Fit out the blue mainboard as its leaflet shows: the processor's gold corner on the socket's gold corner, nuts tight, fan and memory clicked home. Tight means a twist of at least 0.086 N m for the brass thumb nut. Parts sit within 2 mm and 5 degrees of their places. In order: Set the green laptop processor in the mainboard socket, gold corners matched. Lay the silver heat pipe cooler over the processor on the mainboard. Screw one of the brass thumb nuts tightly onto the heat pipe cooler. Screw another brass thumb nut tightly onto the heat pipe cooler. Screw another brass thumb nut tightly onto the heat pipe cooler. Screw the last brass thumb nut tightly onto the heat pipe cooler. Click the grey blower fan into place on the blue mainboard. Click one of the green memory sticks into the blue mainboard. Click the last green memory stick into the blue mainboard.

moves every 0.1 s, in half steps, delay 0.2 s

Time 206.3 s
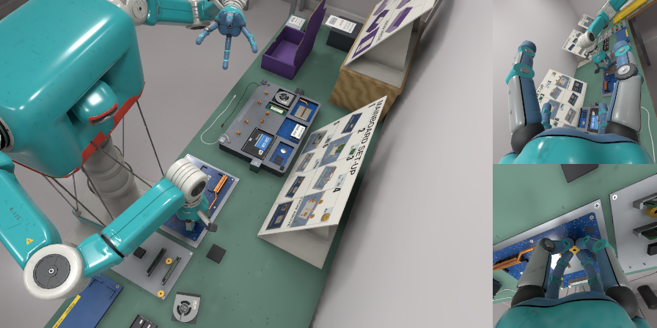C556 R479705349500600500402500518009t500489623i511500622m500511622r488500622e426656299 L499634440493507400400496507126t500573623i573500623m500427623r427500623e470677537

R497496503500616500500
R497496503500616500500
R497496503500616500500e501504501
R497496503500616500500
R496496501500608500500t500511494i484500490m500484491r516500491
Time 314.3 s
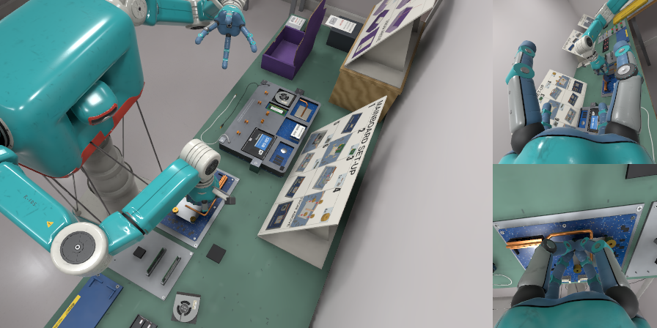C556 R486703361501600499401501488004t500492621i508500621m500509622r489500622e435654308 L499634440493507400400496507126t500573623i573500623m500427623r427500623e470678537

R501512501500604500500
R501514501500606500500e496532510
R501514499500606500500e496532510
R501514499500606500500e497512503
R500514497500604500500e500500500
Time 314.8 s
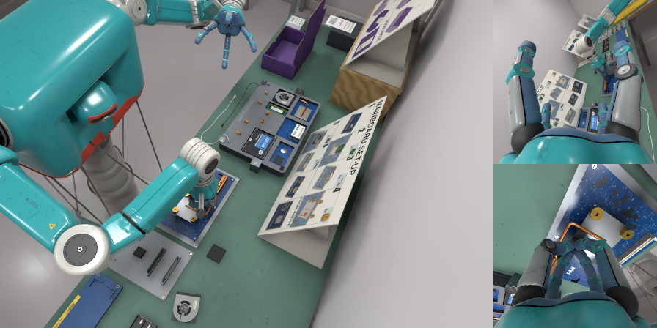C556 R486703361501600499432501573003t500492621i509500622m500508621r490500622e435658310 L499634440493507400400496507126t500573623i573500623m500427623r427500623e470678537

R500514497499598501500
R500514497499564501500
R500514497499526501500
hold
R499512496
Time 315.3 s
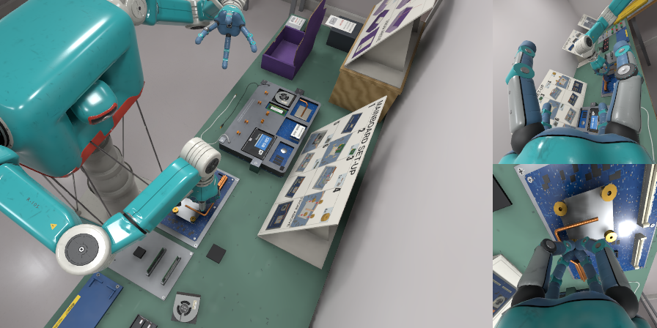C556 R486703362500600499498501600003t500492621i509500622m500508621r490500622e435659310 L499634440493507400400496507126t500573623i573500623m500427623r427500623e470678537

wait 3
R499504496t500512493i481500487m500481487r520500487
R499496496t500504497i490500494m500491494r510500494
R499492496t500491501i507500500m500508500r494500500
R499488496t500487502i513500502m500513502r488500502
R500478497t500486503i515500502m500515502r486500502
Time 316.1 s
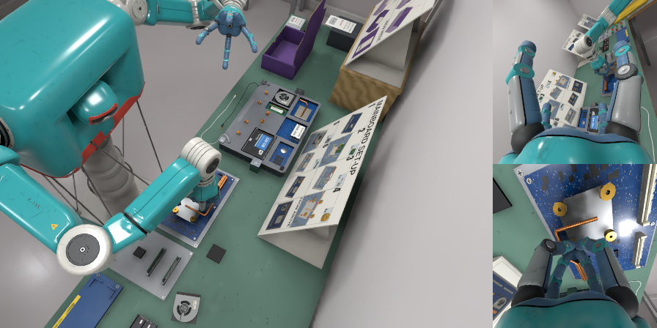C556 R486703362500600499499501600004t500491621i509500622m500508621r490500622e435659310 L499634440493507400400496507126t500573623i573500623m500427623r427500623e470678537

R499472499499500499500t500495501i508500502m500508502r493500502e503474492
R499464493497486494500t500491500i510500500m500511500r490500500e501466487
R496458482494470491500t500485500i516500500m500516500r484500500e496456479
R494464458492450486500t500477500i523500500m500523500r477500500e479452459
R492476435490432482500t500474500i527500500m500527500r473500500e456462439
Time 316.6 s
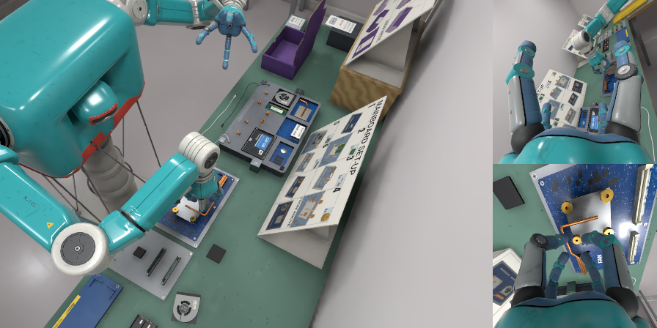C556 R486696360503600498492503600035t500476623i524500623m500524623r476500623e435654309 L499634440493507400400496507126t500573623i573500623m500427623r427500623e470678537

R490486422492424477500t500477500i524500500m500524500r476500500
R490492419493424476500
R490494419497424475500
R490496419500422475500
R490498419504422476500
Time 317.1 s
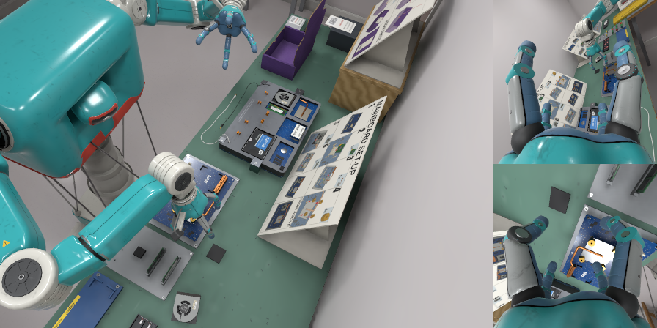C556 R484691341524597498436517574099t500444624i555500624m500556623r444500624e422646293 L499634440493507400400496507126t500573623i573500623m500427623r427500623e470678537

R492500421507426476500
R495502424510428479500
R495504426513430482500
R496506428514432483500
R495508429516432484500
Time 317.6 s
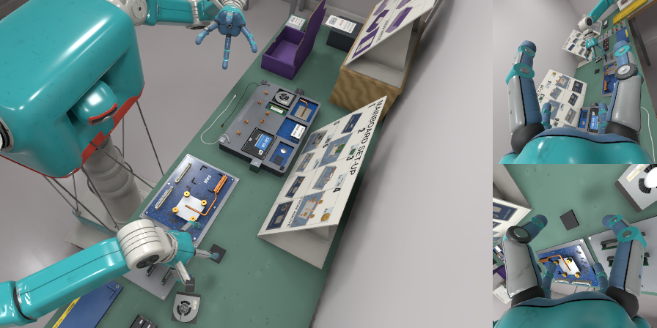C556 R483692320536589528407532519101t500442623i557500624m500557623r443500623e397646280 L499634440493507400400496507126t500573623i573500623m500427623r427500623e470678537

R495512435518432487500
R497516443520432489500
R499518453518438490500
R499516470514456494500
R497514489507476499500
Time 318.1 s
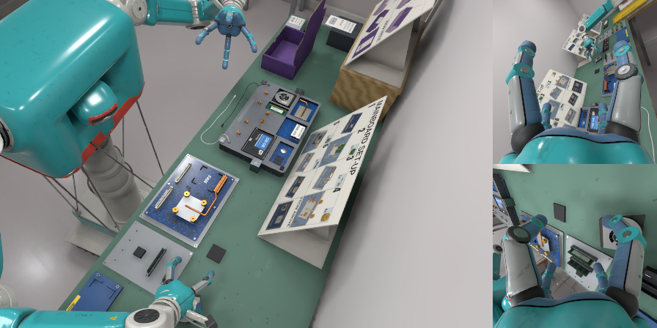C556 R481696303518577561416545468101t500442623i557500624m500557623r443500623e398653281 L499634440493507400400496507126t500573623i573500623m500427623r427500623e470677537

R497508497
R499504499
hold
hold
hold
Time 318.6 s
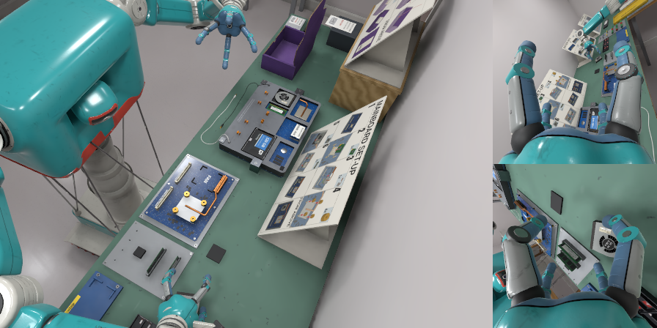C556 R481699301509574567423548458101t500442623i557500624m500557623r443500623e406656285 L499634440493507400400496507126t500573623i573500623m500427623r427500623e470677537

hold
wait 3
R497506500500498500500
R497514500500496500500
R497520500
R497520500499498499500
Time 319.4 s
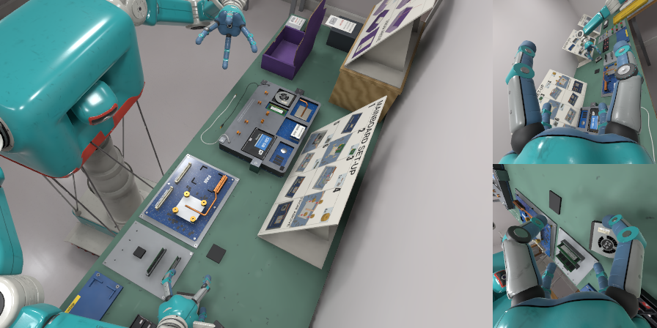C556 R481700300508574567423547457101t500442623i557500624m500557623r443500623e406656285 L499634440493507400400496507126t500573623i573500623m500427623r427500623e470678537

R499518501
R499512501
R500506500
R500502500t500505500i497500500m500496500r503500500
R499500501t500512500i489500500m500488500r511500500
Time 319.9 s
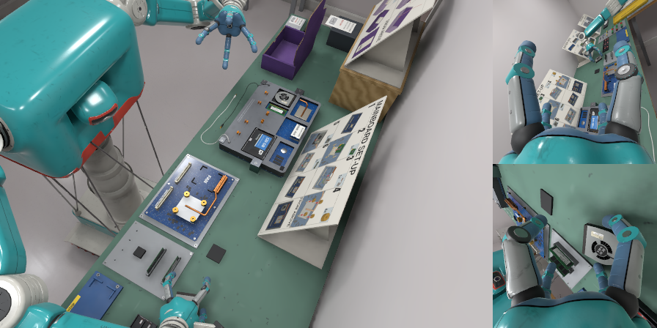C556 R481705300508574566424548456101t500442623i557500624m500557623r443500623e407658286 L499634440493507400400496507126t500573623i573500623m500427623r427500623e470678537

R499500501m500489500r511500500
Rt500502500i496500500m500495500r505500500
R500500500t500505500i489500500m500489500r511500500
Rt500511499i479500498m500479498r519500498
R499500501t500514498i477500497m500477497r520500497
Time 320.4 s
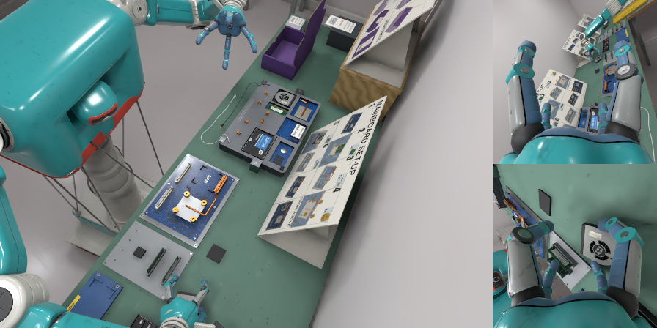C556 R481706300508574566424548456085t500452624i550500624m500550623r452500623e407659286 L499634440493507400400496507126t500573623i573500623m500427623r427500623e470678537

hold
R497498500t500493501i497500500m500498500r488500501
Rt500490501i497500499m500498500
Rm500497500
Ri494500499
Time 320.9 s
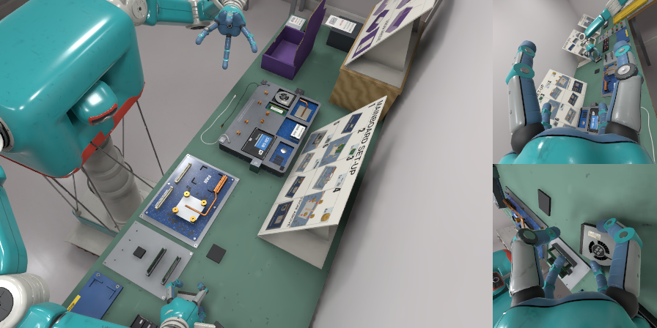C556 R481706300508574566424548456074t500460623i549500624m500548623r465500622e407659286 L499634440493507400400496507126t500573623i573500623m500427623r427500623e470678537

R499496499m500495500
R500486500i493500500m500494499
R499474501i492500500
R499468501i491500500m500493499
R499472501
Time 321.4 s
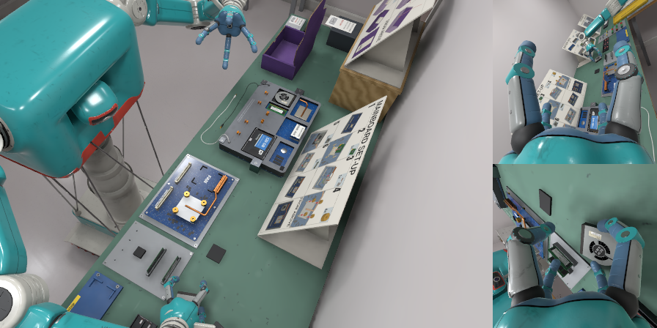C556 R481705300508574566424548456081t500455623i549500623m500549623r455500623e407659286 L499634440493507400400496507126t500573623i573500623m500427623r427500623e470678537

R499482501i491500500m500492500
Ri490500500m500491500
Rm500490500
Ri490500500
R500496500i489500500m500489500
R500484500i489500499m500488500
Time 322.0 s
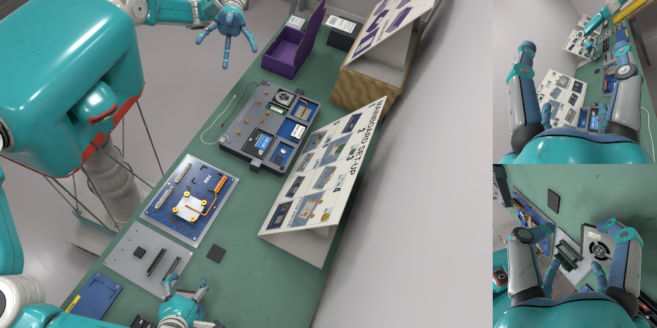C556 R481700301508574566424548456081t500455623i548500623m500549623r455500623e407657285 L499634440493507400400496507126t500573623i573500623m500427623r427500623e470678537

R500472503i488500499
R499458516500510500500m500487499
R501452533500524500500i488500499
R504460561500542500500i487500499m500486499
R508476588499556501500m500486499
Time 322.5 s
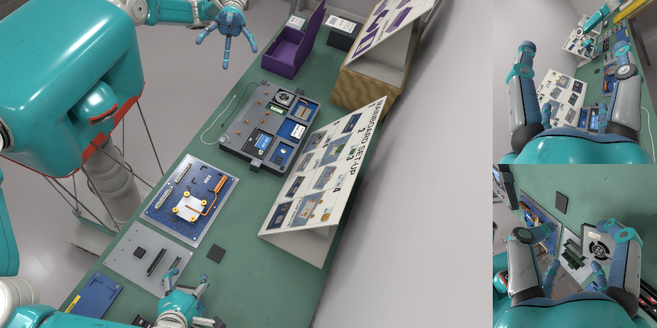C556 R481694303512574566422547460081t500455623i548500623m500549623r455500623e405655284 L499634440493507400400496507126t500573623i573500623m500427623r427500623e470678537

R510486600501562501500m500485499
R510490603501564501500i486500499
R508494596501560501500m500484499e490474493
R507494586501552499500e506474497
R507496578501548499500i485500498m500483498e524480504
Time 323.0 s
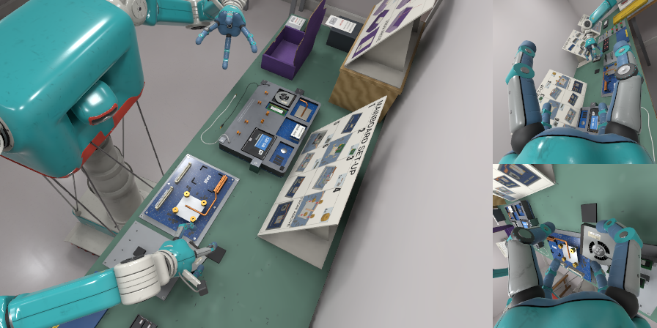C556 R485689327543575550412546505080t500455623i548500623m500548623r455500623e392652279 L499634440493507400400496507126t500573623i573500623m500427623r427500623e470678537

R507500581501548501500e544496513
R508500582501550501500i484500498m500483498
R510502586500552500500m500482498
R512502595500560500500i484500498
R514504605501568499500i483500498
